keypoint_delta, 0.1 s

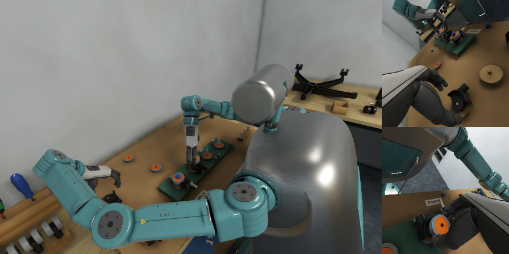R -11 526 607, 1 100 0, -15 0 -99, 44, tips 15 16 124, 21 76 125, 4 75 125. L -334 561 477, 0 100 0, -69 0 -72, 66, tips 15 -6 125, 21 -87 125, 4 -88 125. Base. Camera 630, -2 53 85, 100 4 0

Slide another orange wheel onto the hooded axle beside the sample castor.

R499503500498500486502500515t500510499i499493499m500496499 L500500500497500497503500503t500500500i500500500m500500500
